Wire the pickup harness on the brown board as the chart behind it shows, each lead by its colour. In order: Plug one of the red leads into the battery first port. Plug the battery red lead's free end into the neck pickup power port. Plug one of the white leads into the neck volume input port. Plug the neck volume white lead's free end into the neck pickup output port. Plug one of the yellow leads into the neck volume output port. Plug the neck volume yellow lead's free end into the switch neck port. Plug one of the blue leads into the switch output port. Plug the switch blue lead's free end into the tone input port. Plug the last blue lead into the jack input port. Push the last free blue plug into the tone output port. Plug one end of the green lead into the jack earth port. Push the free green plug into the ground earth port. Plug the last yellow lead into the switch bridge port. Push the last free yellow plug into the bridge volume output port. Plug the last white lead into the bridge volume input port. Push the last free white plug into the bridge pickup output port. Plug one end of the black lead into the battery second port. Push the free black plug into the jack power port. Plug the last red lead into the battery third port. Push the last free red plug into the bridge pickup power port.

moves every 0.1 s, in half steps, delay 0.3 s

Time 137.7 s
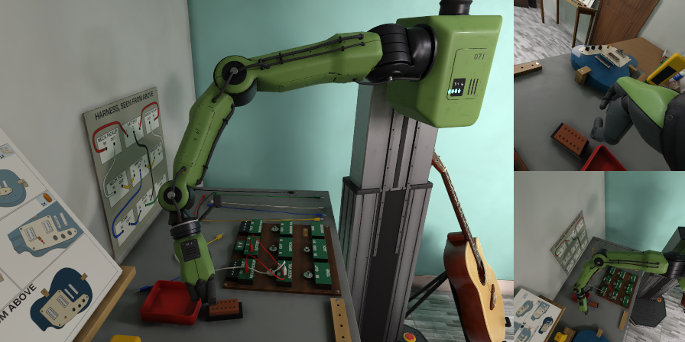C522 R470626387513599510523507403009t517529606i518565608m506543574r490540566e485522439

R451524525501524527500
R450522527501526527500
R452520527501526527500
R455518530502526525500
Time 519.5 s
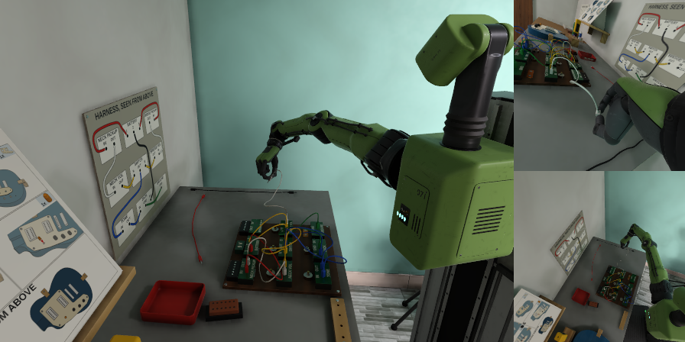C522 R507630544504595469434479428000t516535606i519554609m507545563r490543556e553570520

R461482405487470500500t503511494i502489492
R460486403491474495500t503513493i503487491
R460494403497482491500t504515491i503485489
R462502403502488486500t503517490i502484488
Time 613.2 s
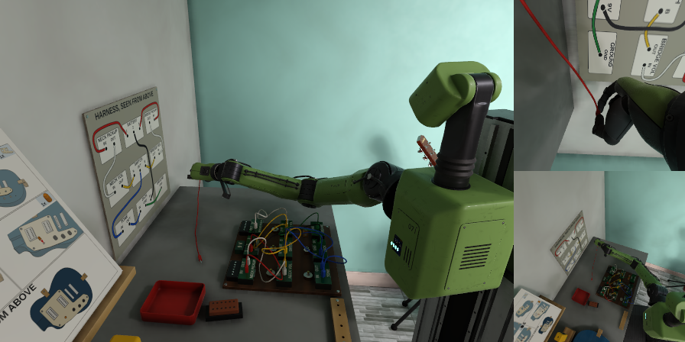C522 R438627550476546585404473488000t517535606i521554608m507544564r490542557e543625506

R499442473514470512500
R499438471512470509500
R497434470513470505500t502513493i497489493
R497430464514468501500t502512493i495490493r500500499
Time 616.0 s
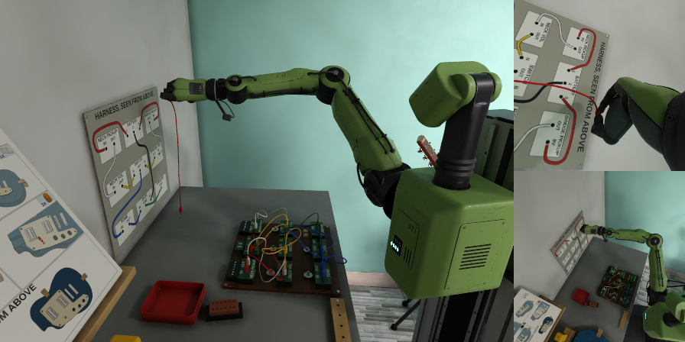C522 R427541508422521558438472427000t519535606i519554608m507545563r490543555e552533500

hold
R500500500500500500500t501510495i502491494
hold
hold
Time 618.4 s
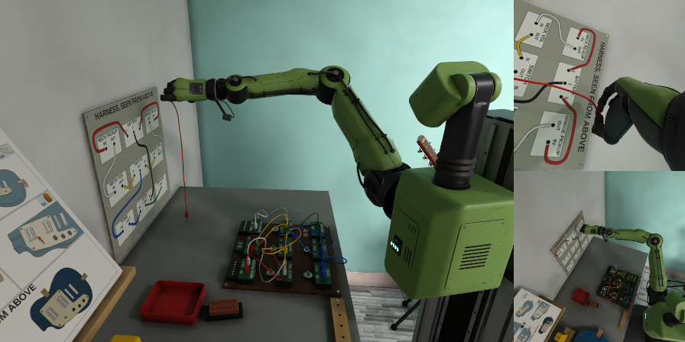C522 R427542508422522558438472427000t518536606i522554608m507545563r490543555e552533500

hold
hold
Rt502510495i499490494
hold
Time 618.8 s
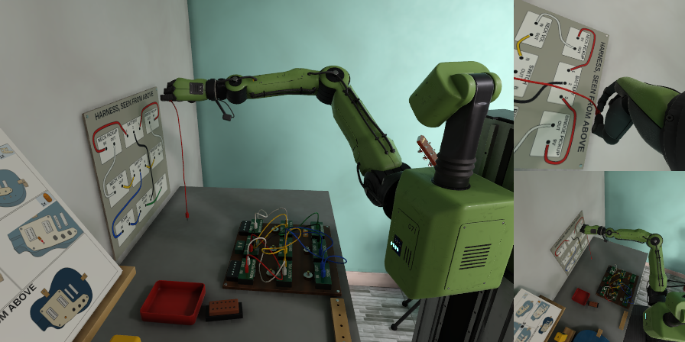C522 R427542508422522558438472427000t518536606i522554608m507545563r490543555e552533500

hold
Ri497489493
hold
hold
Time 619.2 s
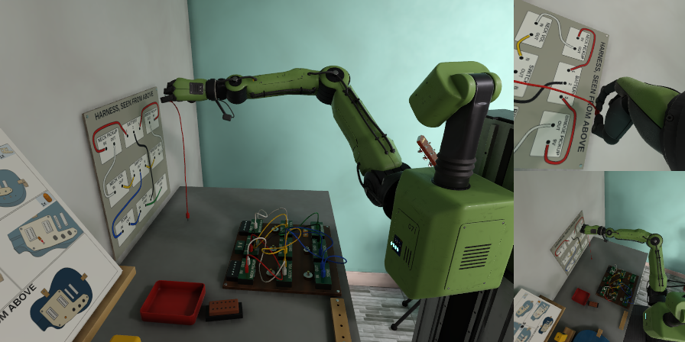C522 R427542508422522558438472427000t518535607i524554608m507545563r490543555e552533500

hold
Rt503510495i501490494
hold
hold
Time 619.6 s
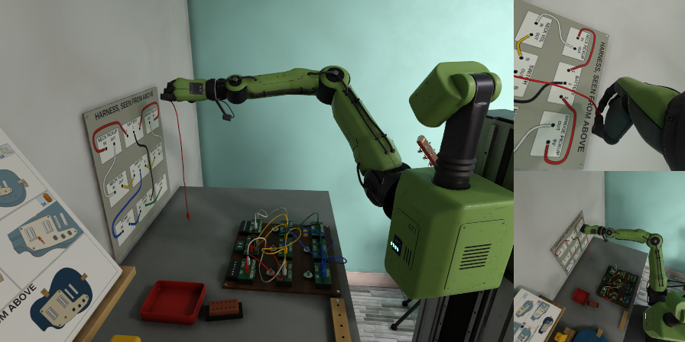C522 R427542508422522558438472427000t518535606i520554609m507545563r490543555e552533500

R498508491492498498500
R499522481483498496500
R497532470474496496500
R498538467468496494500
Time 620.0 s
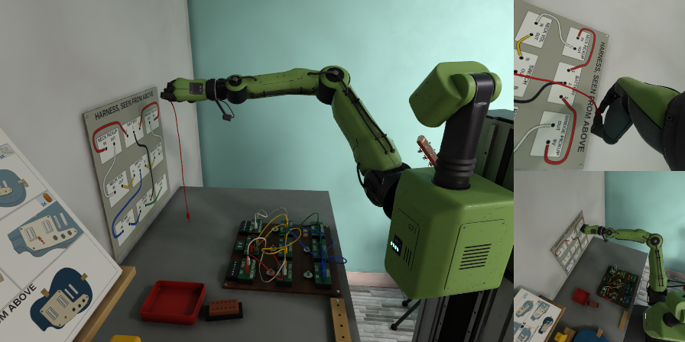C522 R427542508422522558438471427000t520535607i519554608m507545563r490543555e552533500

R501538465467496494500
R501538465465496491500
R501538463465496491500
R503540462467498492500
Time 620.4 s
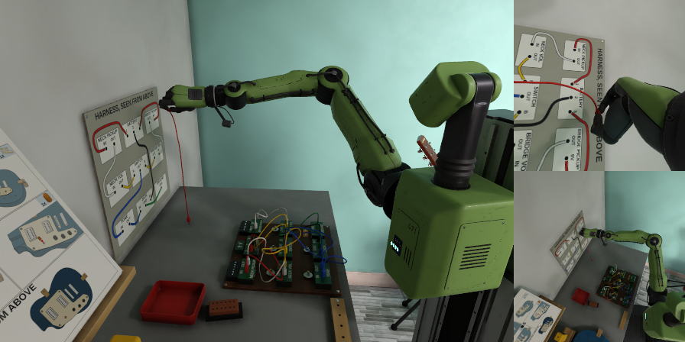C522 R426550501422537550438459433000t520535607i519554608m507545563r490543555e551533500

R504542460468498490500t500510494i502491494
R506542458466496487500t500512493i502490493
R509542457466496487500t500510494i502491494
R512544453468496486500t501510495
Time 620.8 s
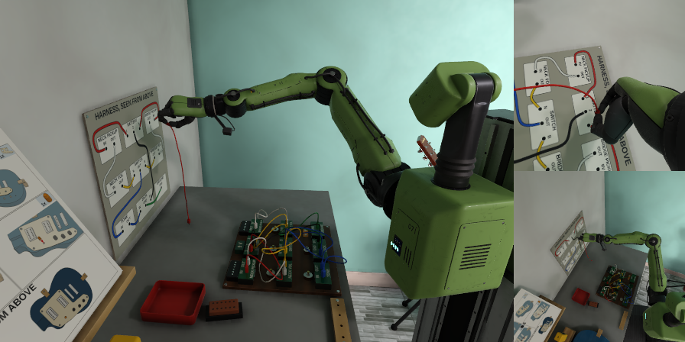C522 R427559493424553537436447444000t520535606i519554608m507545563r490543555e550533499

R517548451471494482500i499490493
R521554448472492481500
R526558447477488478500
R530558448484484475500t502512494i497489492
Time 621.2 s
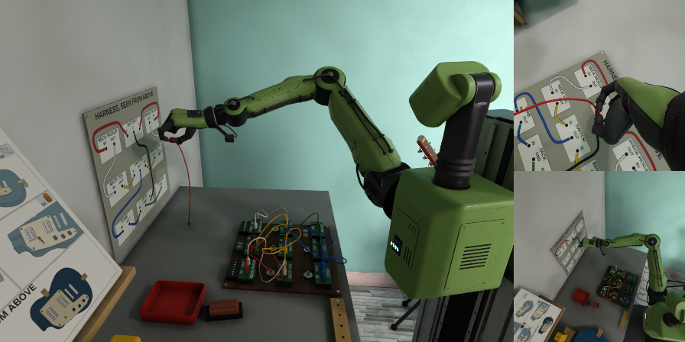C522 R430571480430570517431442457000t518535606i524554608m507545563r490543555e549533499

R533556451488480472500t502510495i497490493
R536554455492478473500
R538548464494478474500
R538546470494476474500i502491494
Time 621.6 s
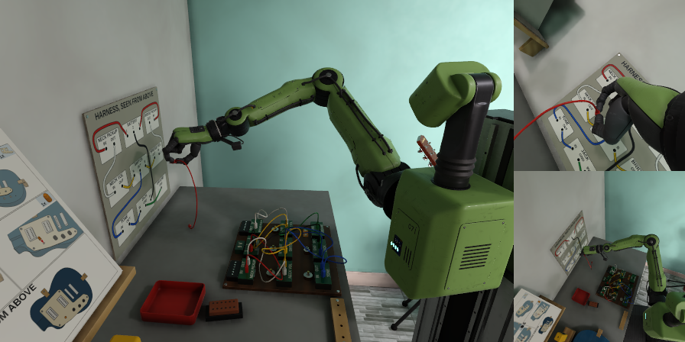C522 R435583470442581501426447458000t518536606i522554608m507545563r490543555e548534499

R541544477494476474500t502511494i502490494
R542542482492476473500
R545540486492476473500t502512494i499488492
R546540489492478473500t501510495i498490493
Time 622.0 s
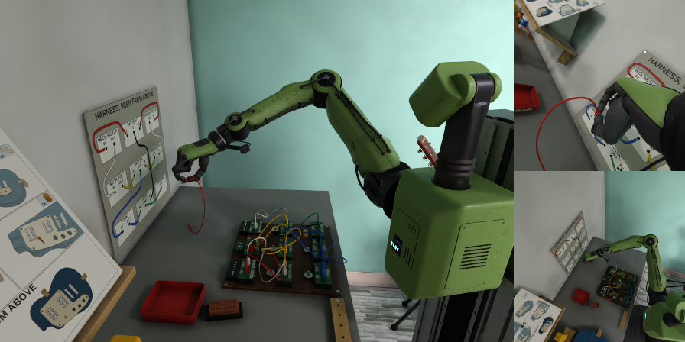C522 R446595461463592487426462445000t519535606i523554608m507545563r490543555e547536500

R545540493490478473500t502510495
R547540495490480473500i501491494e493524513
R548538500488480472500t501512494i500489493e490516514
R551538502488480472500t502514492i502487491
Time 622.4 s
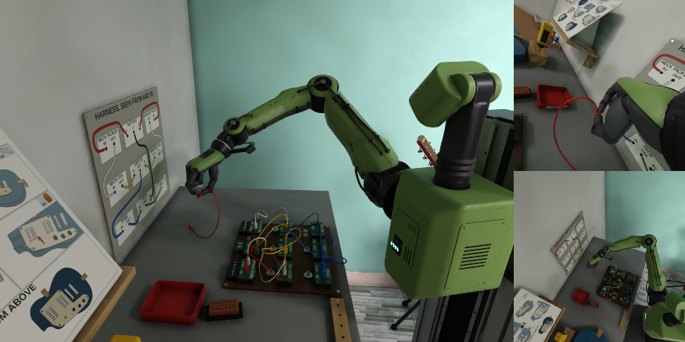C522 R457605458485596476429472435000t519535606i521554608m507545563r490543555e546542503

R550542504489482470500t501512493i502489493
R549540508491484471500t501511494i502490494
R551542511491484469500t501510495
R552542513491484469500
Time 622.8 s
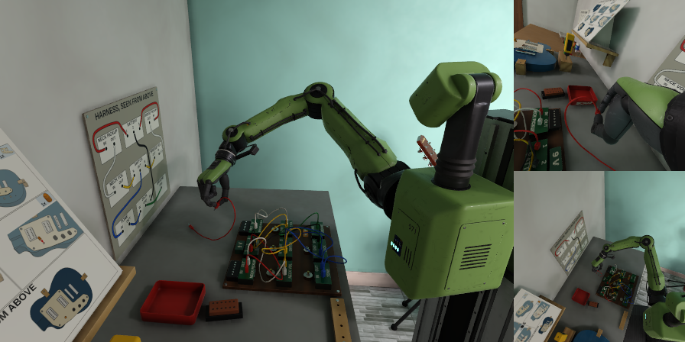C522 R467612458506595468434480428000t519535607i519554608m507545563r490543555e544545505

R552542515491486469500t502512494i499488492
R551542517492488467500t502514492i499487490
R549544517493490471500t502515491i500486490
R543544517494492476500t501511494i501490494
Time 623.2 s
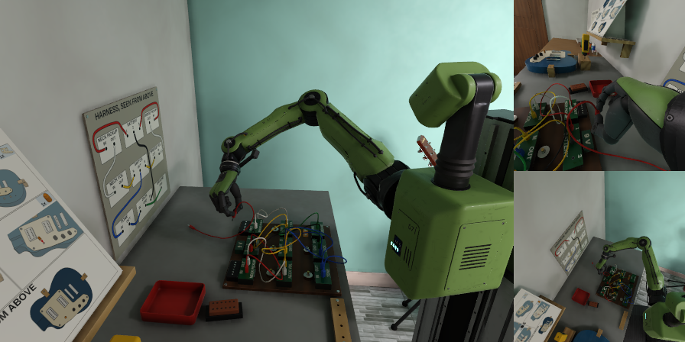C522 R479621460531588463439489421000t519535606i523554608m507545563r490543555e541551507

R534538513496494484500i502491494
R521530505498496493500t501510495i500490494
R510518500i498490493
hold
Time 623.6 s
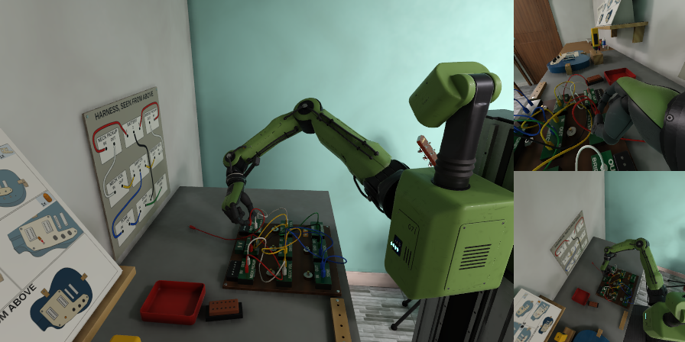C522 R490631464551577461443496418000t519535606i522554608m507545563r490543555e538558508

R500502500t501510495i500490494
hold
hold
hold
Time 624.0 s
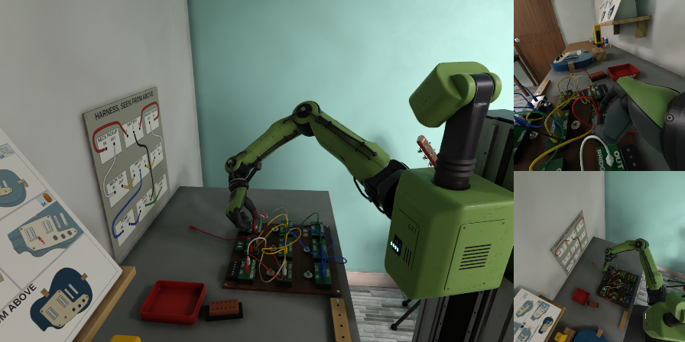C522 R492634464553576461444496417000t519535607i519554608m507545563r490543555e538560509

hold
hold
hold
hold
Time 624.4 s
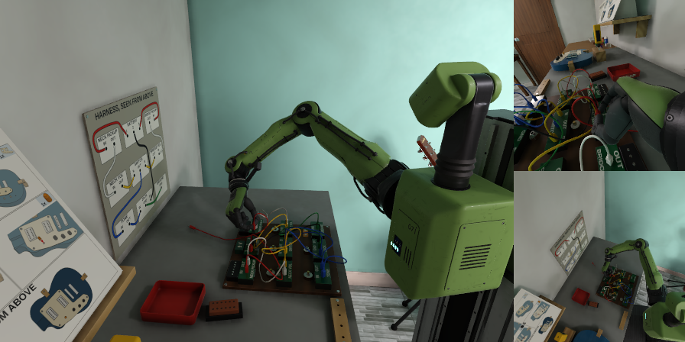C522 R492634464552576461444496417000t518535606i519554608m507545563r490543555e538560509

R501506496
R499514496501502502500
R500516498
R500514502502502500500
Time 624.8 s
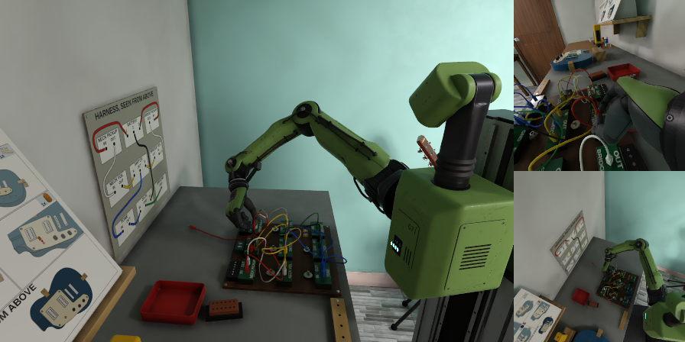C522 R492635464552576461444496417000t518535606i519554608m507545563r490543555e538560509

R500508502
hold
hold
R502500500495508497500
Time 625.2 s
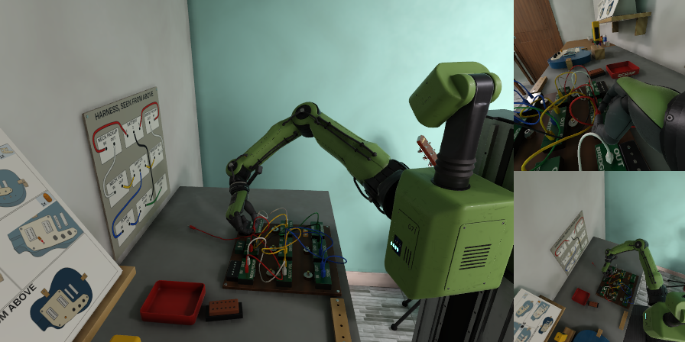C522 R492637464551577462443497418000t518535606i519554608m507545563r490543555e537561509

R501500502491516494500
R501500504487522493500
R501502504484524492500
R501502502484524492500
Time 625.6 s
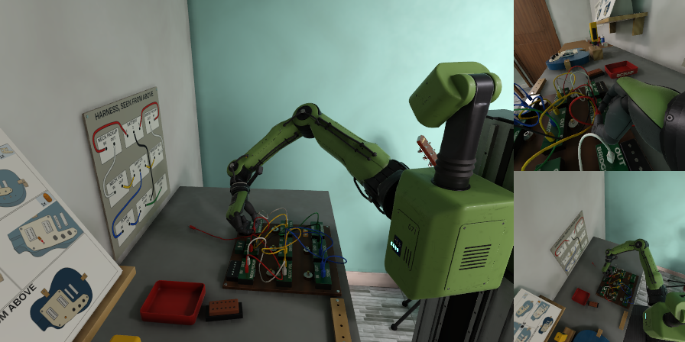C522 R492637464551574456438496422000t518535607i519554609m507545563r490543555e539563511

R500502502485520492500t501512494i503488493
R500502502487518493500t501514492i503486491
R500502500489514495500t501517490i503485489
R500504500492508498500t502519489i504483488
